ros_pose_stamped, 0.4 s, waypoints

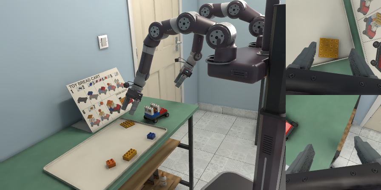R 506 -9 133, 36 45 -82, 73 -68 -5, 94. L 499 421 88, 6 55 -83, 99 -10 1, 77. Base. Camera -483 1069 611, 74 -58 -35, -64 -76 -9
right_pose: {position: {x: 0.5060, y: -0.0090, z: 0.1333}, orientation: {x: -0.876, y: -0.374, z: -0.267, w: 0.144}}
right_gripper: {position: 0.0936}
left_pose: {position: {x: 0.4990, y: 0.4208, z: 0.0880}, orientation: {x: -0.710, y: -0.642, z: -0.218, w: 0.192}}
left_gripper: {position: 0.0767}
base: {forward: 0.0000, left: 0.0000, turn_left: 0.000}

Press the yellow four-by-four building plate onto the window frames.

right_pose: {position: {x: 0.5069, y: -0.0084, z: 0.1337}, orientation: {x: -0.876, y: -0.374, z: -0.267, w: 0.144}}
left_pose: {position: {x: 0.4890, y: 0.4213, z: 0.0800}, orientation: {x: -0.678, y: -0.670, z: -0.219, w: 0.210}}
base: {forward: -0.0001, left: -0.0001, turn_left: 0.000}
